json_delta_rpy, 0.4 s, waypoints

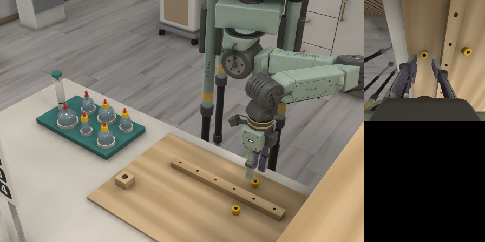R 635 114 69, 0 -1 -100, 94 -35 0, 35. Camera 1576 190 883, -78 -23 -58, -28 96 0

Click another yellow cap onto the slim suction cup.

{"arm": {"position": {"x": 4.1, "y": 10.0, "z": -12.7}, "rotation": {"roll": 0.4, "pitch": -0.3, "yaw": 0.0}}}
